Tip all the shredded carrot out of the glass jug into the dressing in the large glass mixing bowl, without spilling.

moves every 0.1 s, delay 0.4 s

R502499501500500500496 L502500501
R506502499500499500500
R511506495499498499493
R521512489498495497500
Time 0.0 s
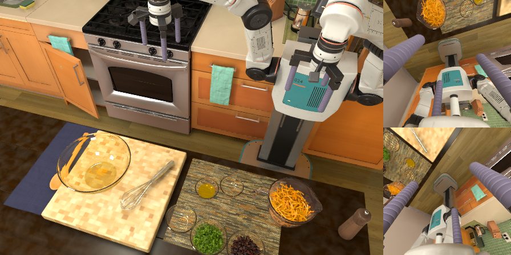C550 R476650465500600500406500534116e557631499 L588651409500600500406500535116e659635457

R531520482497493496497
R537525478496491495500e531499489
R540527476495490494496e530501489
R540529476495490493500e527501491
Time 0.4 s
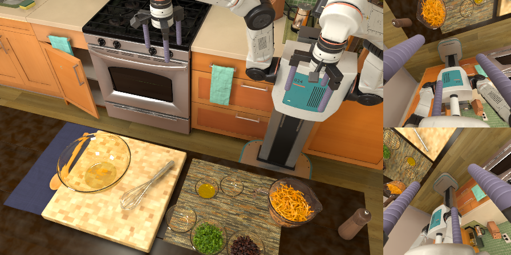C550 R481653463503600499405503530109e562630498 L587651409500600500406500535116e659635457

R540529477496490493497e525502492
R540528477496489494500e523503493
R541528476495489494497e521503493
R541527476495490493500e519504493 L503499501
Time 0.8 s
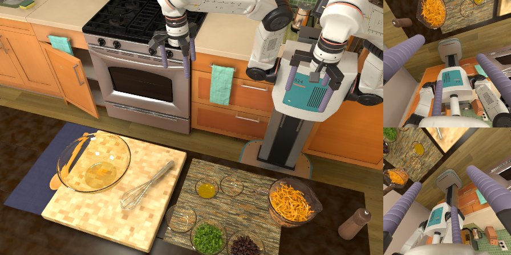C550 R497666452512599493402513516102e577630494 L588651409500600500406500535116e659635457

R541528476495490493496e515503495
R540528476495489493500e508499505
R540527476495489493497e504497507
R540527477495490493500e501497507
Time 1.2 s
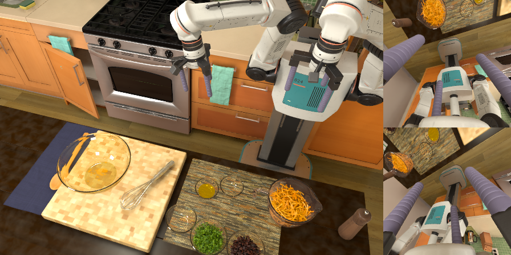C550 R512678442521597490402521501096e586631492 L588651409500600500406500535116e659635457

R540528477495490494496e500498503
R540528477495489494500e502502496
R540528477495489493497e497502496
R540528476495489493500e493501496
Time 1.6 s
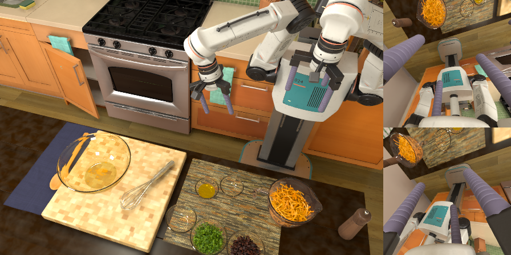C550 R530691431533594488406531483089e592631493 L588651409500600500406500535116e659635457

R540527477495490493496e488500497
R540527477495490493500e487501494
R539527477495490494497e484502491
R539528477495490494500e483504488
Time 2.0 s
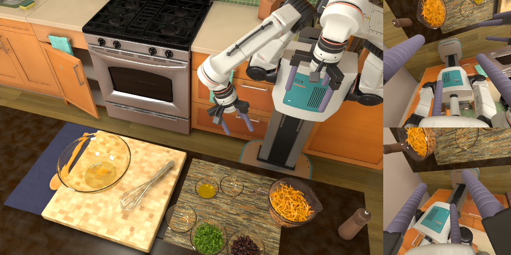C550 R548704421545589488414538465082e592631493 L588651409500600500406500535116e659635457

R539528477495490494500e485507483
R538527478495491494500e482508482
R537525479495491494500
R529520483496493495500
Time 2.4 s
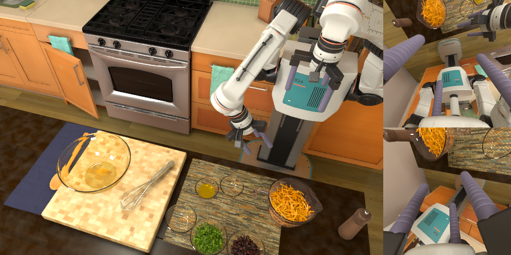C550 R567719409556582491427544448075e586632490 L588651409500600500406500535116e659635457

R520513489498495497500
R512506494498498498500
hold
hold
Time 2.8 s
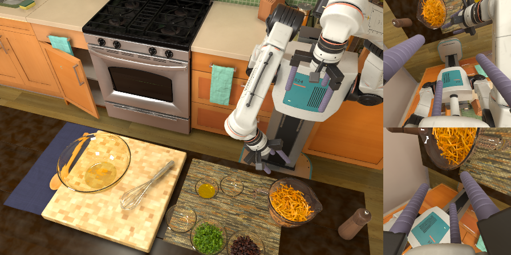C550 R581729400563577494438546436075e581634484 L588651409500600500406500535116e659635457

R500499501
R500500501500500500460
R502503501500500500460
R505508501500500500460
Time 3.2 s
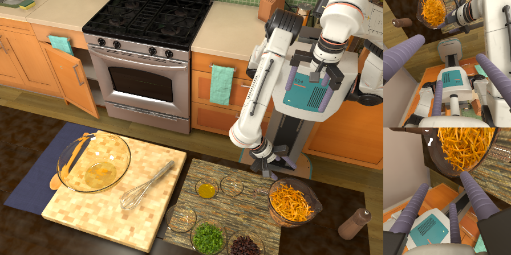C550 R585732398566575494441546434075e580636481 L588651409500600500406500535116e659635458

R510517500e494505493
R514526500500500501471e494507490
R514529499e499509486
R513528499500500500500e494509487
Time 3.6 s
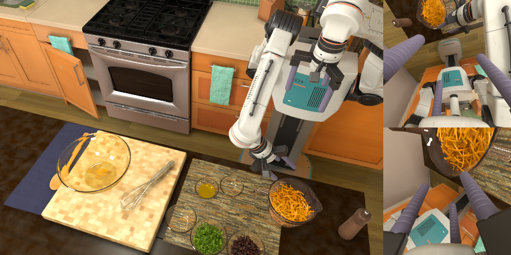C550 R586733398566575494441546434066e580637480 L588651409500600500406500535116e659635457

R511523499e489508489
R509518499
R506512499
R505508500500500501475
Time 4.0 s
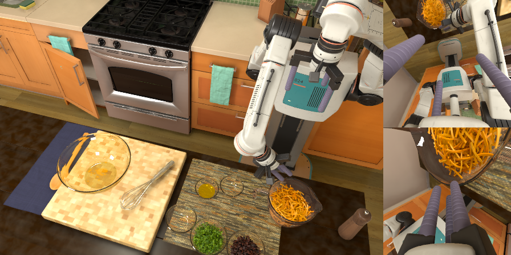C550 R592746397565575495441546434025e578640476 L588651409500600500406500535116e659635457

R504504499
R502501498
hold
R501500499
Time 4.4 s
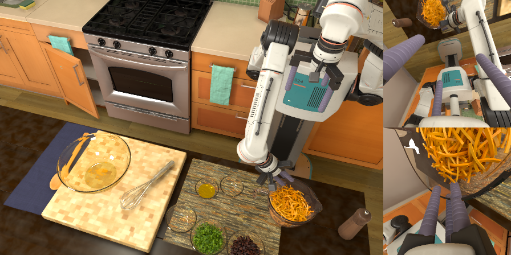C550 R595753397565576495441546434025e577642473 L588651409500600500406500535116e659635458

hold
hold
hold
hold
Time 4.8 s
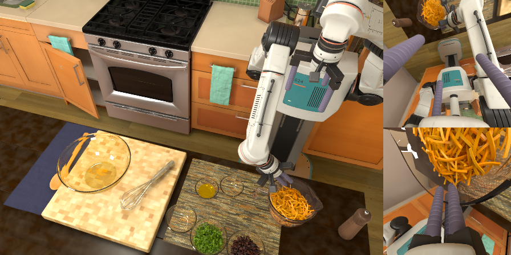C550 R595753396565576495441546434013e577642472 L588651409500600500406500535116e659635458

R501494500
R501488500
R500478500497501499500
R497467501496502499500e500489516
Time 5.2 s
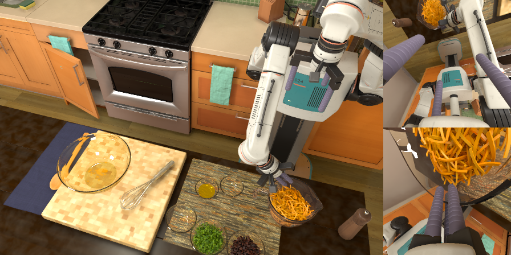C550 R595753396565576495441547434013e577643472 L588651409500600500406500535116e659635457

R492456501497505500500e502486521
R487451501497508501500e500484525
R482450501497511500500e498483528
R478452501497513500500e498485528
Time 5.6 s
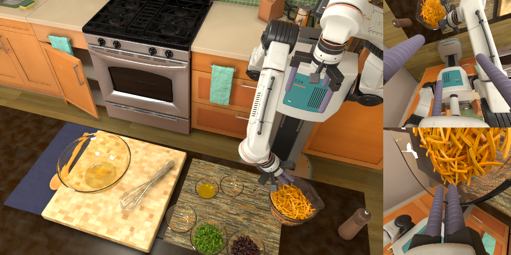C550 R595748396565575496441548435013e577641474 L588651408500600500406500535116e659635457

R473462499497515500500e499488524
R471474499497517500500
R470486498497518501500
R469493497497518501500
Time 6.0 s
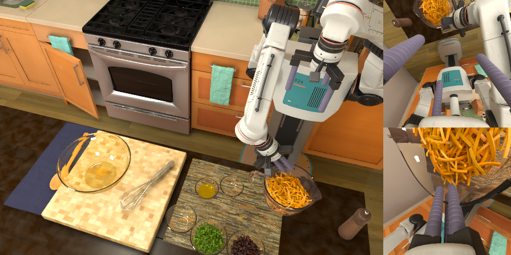C550 R588728396564576486431547445013e578634485 L588651409500600500406500535116e659635458

R469495497498518500500e502499504
R468495497499518500500
R468494496500518500500
R469493496500517499500
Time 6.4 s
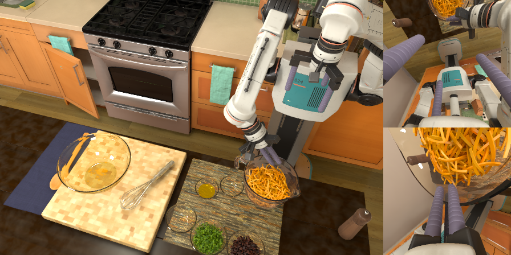C550 R574719395557576469419547465013e579629495 L588651409500600500406500535116e659635457

R469492495500517498500e497501496
R469491495501517497500e497502494
R469490495502517497500
R469489494501516496500
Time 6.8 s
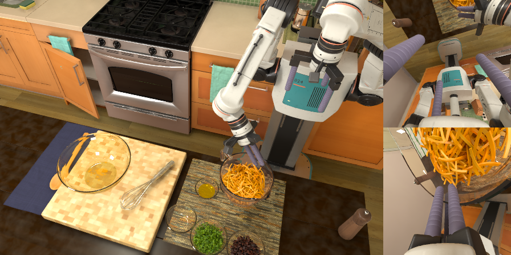C550 R560718393548576456414550490013e579629497 L588651409500600500406500535116e659635457

R469489494501516495500
R469489494501516494500e488504493
R468488494501516493500e487505492
R467487493500515493500e485505493
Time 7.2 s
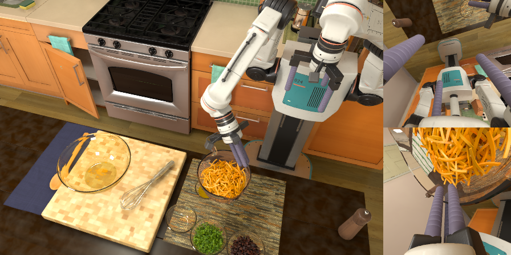C550 R544715390541574447420557518013e575629495 L588651409500600500406500535116e659635457

R467487493500515493500
R466487494500515492500
R465487495499515492500
R464486495498515492500
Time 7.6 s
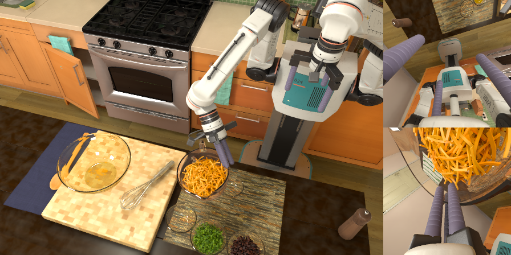C550 R529712386537571440436566539013e568631493 L588651409500600500406500535116e659635458

R464486495498515492500e481508494
R462486495498515491500e481509493
R461487495497515491500
R460486496497514491500
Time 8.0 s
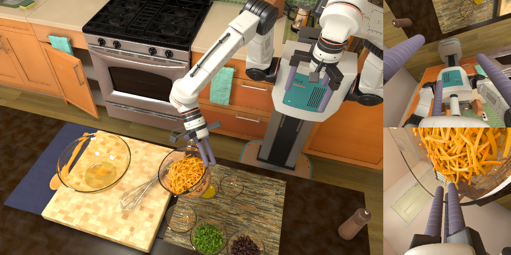C550 R514708384534567434454573551013e561633493 L587651409500600500406500535116e659635458

R463487498497513492500
R468488499496512494500
R478490499497509496500e490507496
R488492500498505498500e494506494
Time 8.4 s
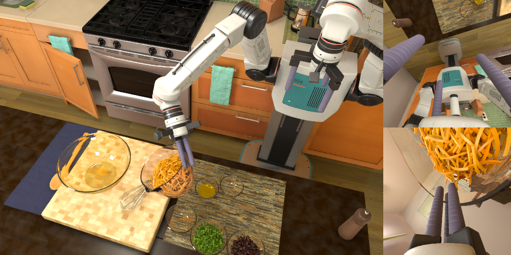C550 R494703380528559424483581557013e548637492 L588651409500600500406500535116e659635458

R496495501499502500500
L503500501
hold
hold
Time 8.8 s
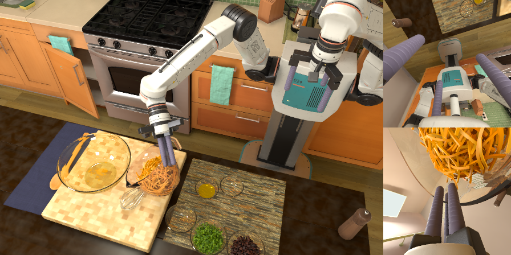C550 R483700380522554419497584555013e544639492 L587651409500600500406500535116e659635458

hold
hold
R504495502
R504494502
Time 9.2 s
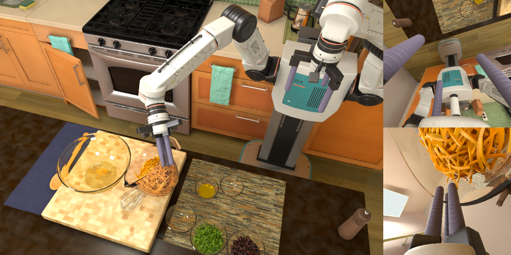C550 R482700379522553418499584554013e543640492 L587651409500600500406500535116e659635457

hold
R502496502
hold
hold
R496495501499502500500
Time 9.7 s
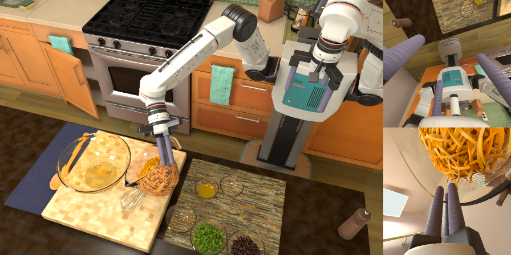C550 R483700380522553418499584554013e544639492 L587651409500600500406500535116e659635457

R488492501498505498500
R477489501497509495500
R467487501495511492500
R460486504493511490500e474514502
R458486508491510489500e469516505
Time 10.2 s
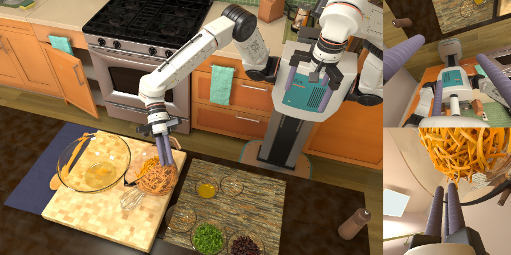C550 R481699379521552417501584554013e543639493 L588651409500600500406500535116e659635457

R458486512490507488500e464520510
R460485514488505487500e461525512
R463487516488503487500e460529512
R466489516488501487500e462533511
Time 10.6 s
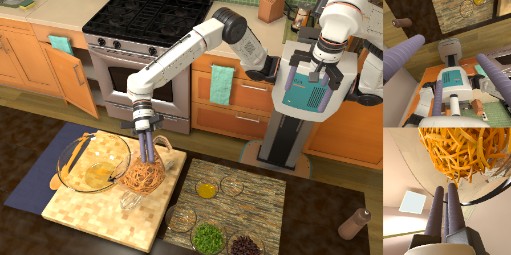C550 R465695380514543411522587545013e535643494 L587651409500600500406500535116e659635457

R470491516488500486500
R473494517489501486500
R475495517489501487500
R478495517488500487500
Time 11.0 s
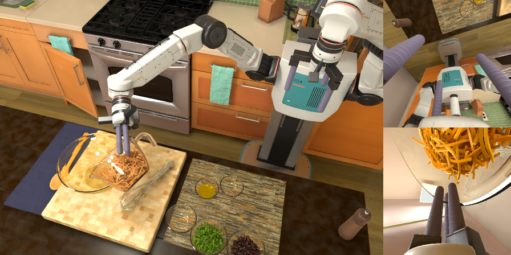C550 R445690386517521404545585527013e515656502 L587651409500600500406500535116e659635457

R481498517489500487500
R483500516489500488500
R486501515490500489500
R487501514490501489500
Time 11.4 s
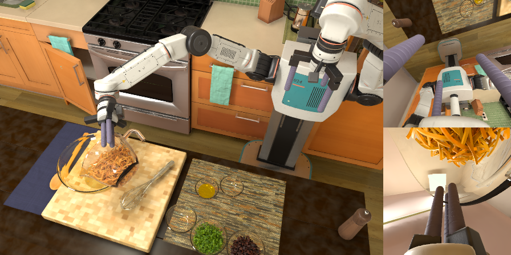C550 R434690392519504402560578515013e506666506 L587651409500600500406500535116e659635457

R488500513490501488500e490524499
R488500513490500488500
R488500513491500489500
R488500513491500490500
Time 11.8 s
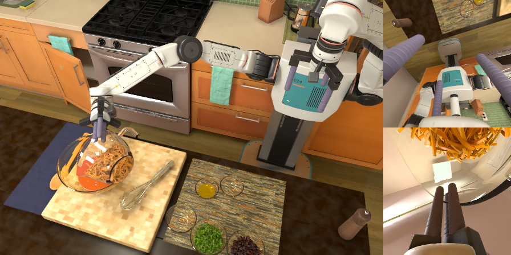C550 R424692400518484403575566503013e497681511 L587651409500600500406500535116e659635457

R489498512491500490500
R489496512491501490500
R491494512491501490500
R491494512491500489500
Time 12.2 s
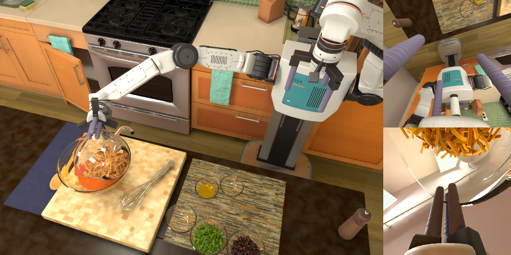C550 R418694404515471405584554496012e494688512 L587651409500600500406500535116e660635457

R491494511492500490500
R491495511492500491500
R492495510492500491500
R493496508493500492500
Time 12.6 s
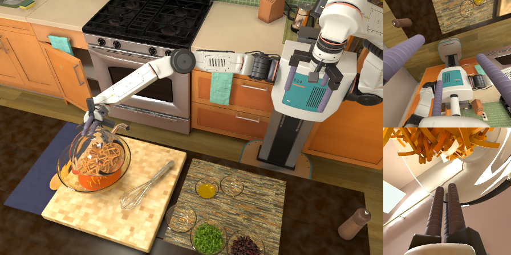C550 R411693410508457410592539490012e491697512 L587651409500600500406500535116e660635457

R496495506495500494500
R499496505497500496500
R502495503498500497500
hold
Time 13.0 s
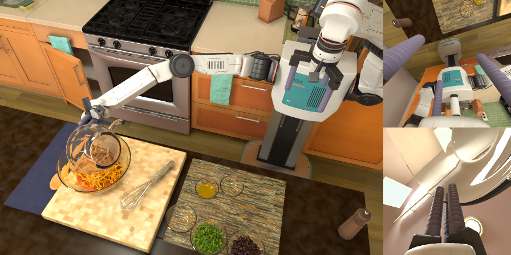C550 R407693413503448414595527487012e491701512 L587651409500600500406500535116e659635457

hold
hold
hold
hold
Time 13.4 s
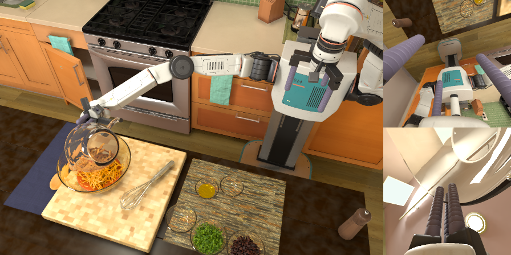C550 R405693414501446416596523487012e490703512 L587651409500600500406500535116e659635457

R504495501
hold
R504495502
hold
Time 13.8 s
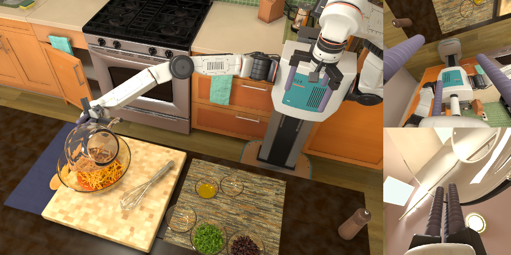C550 R405693414501446416596523487012e490703512 L587651409500600500406500535116e659635457

hold
hold
hold
hold
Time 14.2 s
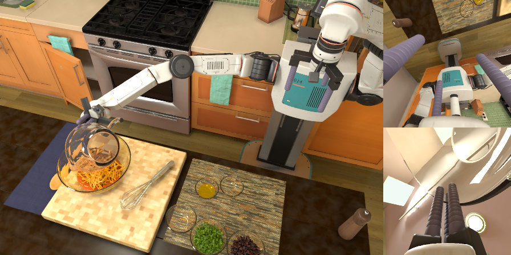C550 R405693414501446416596523487012e490703512 L587651409500600500406500535116e659635457

hold
hold
R503495501498500498500
hold
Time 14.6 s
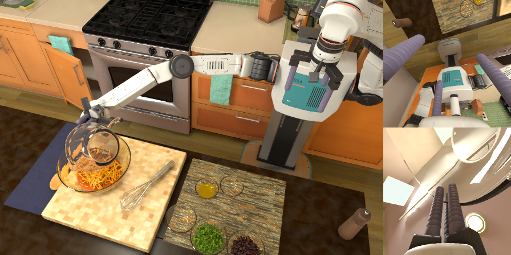C550 R405693414501446416596523487012e490703512 L587651409500600500406500535116e659635457

hold
hold
hold
hold
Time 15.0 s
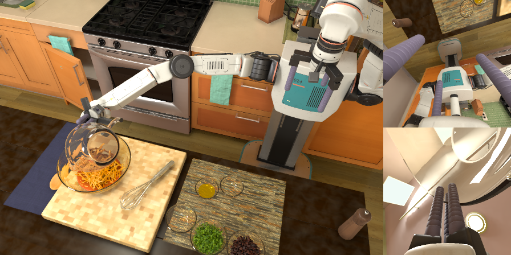C550 R405693414501446416597522487012e490703512 L587651409500600500406500535116e659635457

hold
hold
hold
hold
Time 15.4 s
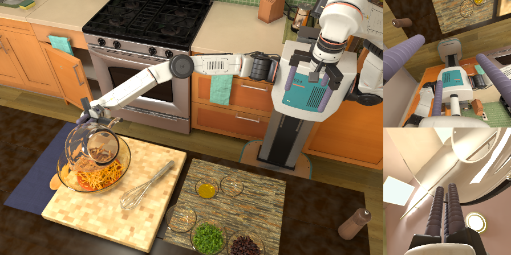C550 R405693414501446416597522487012e490703512 L587651409500600500406500535116e659635457

hold
hold
hold
hold
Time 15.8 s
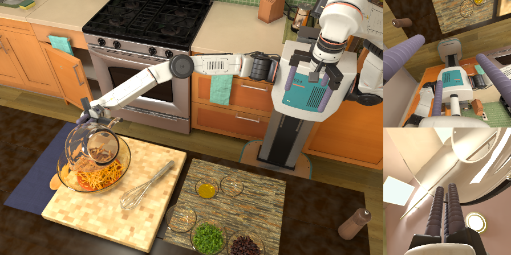C550 R405693414501446416597522487012e490703512 L587651409500600500406500535116e659635457

hold
hold
hold
hold
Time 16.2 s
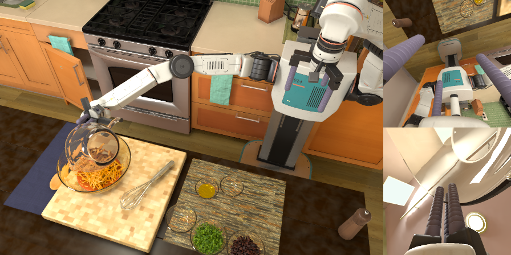C550 R405693414501446416597522487012e490703512 L587651409500600500406500535116e659635457

hold
hold
hold
hold
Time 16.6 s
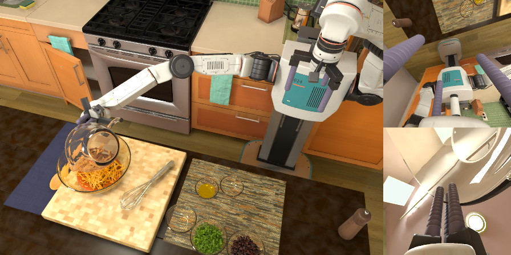C550 R405693414501446416597522487012e490703512 L587651409500600500406500535116e659635457

hold
hold
hold
hold
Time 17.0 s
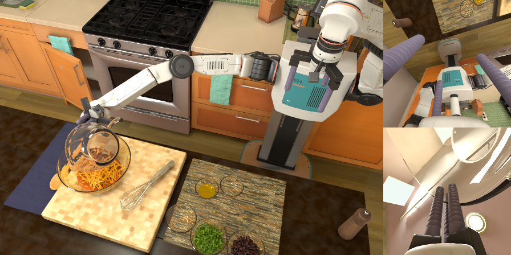C550 R405693414501446416597522487012e490703512 L587651409500600500406500535116e659635457

hold
hold
hold
hold
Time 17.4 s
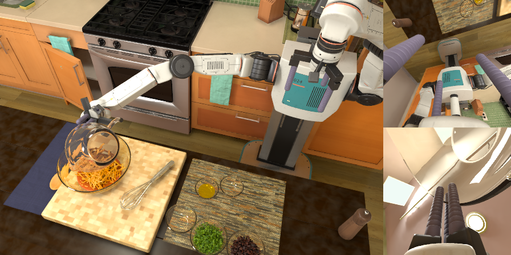C550 R405693414501446416597522487012e490703512 L587651409500600500406500535116e659635457

hold
hold
R507495499500500502500
R511495496502500504500
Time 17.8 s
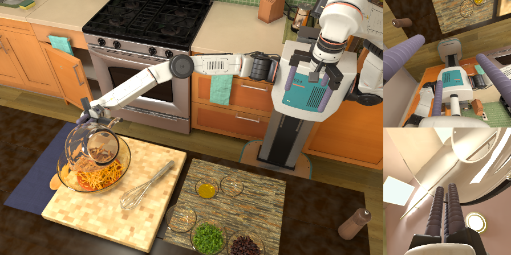C550 R405693414501446416597522487012e490703512 L587651409500600500406500535116e659635457

R516493491505500507500
R521491487508500511500
R524490485509500513500e507479493
R525489484510500513500e507476493
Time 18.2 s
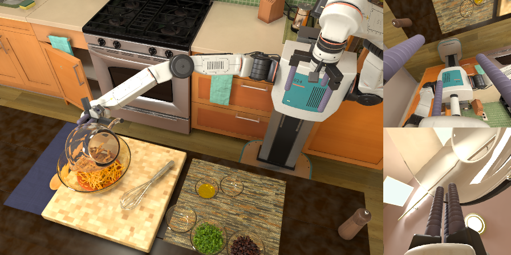C550 R407693413503448414595527487012e491701513 L587651409500600500406500535116e659635457

R526487483510500513500
R526485484509500513500
R525486484509499513500
R525487484510499513500
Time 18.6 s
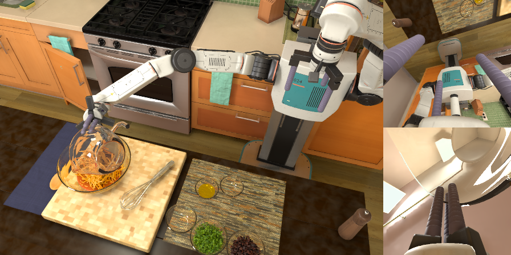C550 R414691408511462408589545492012e492694512 L587651409500600500406500535116e660635457

R525488484510500513500
R526489484510500513500
R527493483510500513500e520475484
R529497483510500514500e522474482
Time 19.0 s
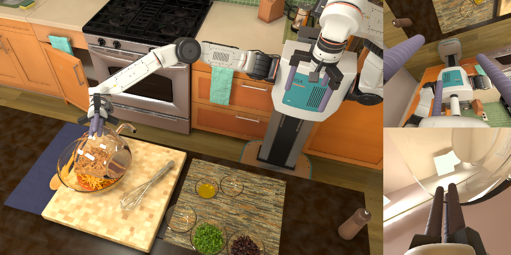C550 R425686399518485403575566504012e498678511 L587651409500600500406500535116e660635457

R531500484511500514500e523474485
R532502485511500514500
R535504486510499514500
R538506487510499514500
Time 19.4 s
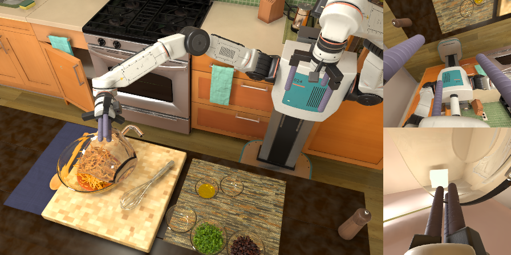C550 R434685392519503402561578514012e504667508 L587651409500600500406500535116e660635457

R541509488511498514500
R544510488511496514500e537480478
R545512491510494513500e534484479
R546513494509491512500e528488485
